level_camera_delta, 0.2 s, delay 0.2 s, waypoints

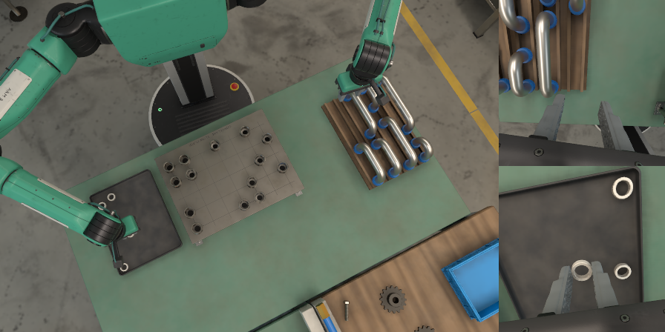R -389 1158 66, -1 100 0, -90 -1 -45, 24. L 289 1004 465, 0 100 0, -95 0 -31, 42. Base. Camera 2081, -1 97 24, 100 1 0

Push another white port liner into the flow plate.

R532484544501500500495 L500500500500500500500 B500499500
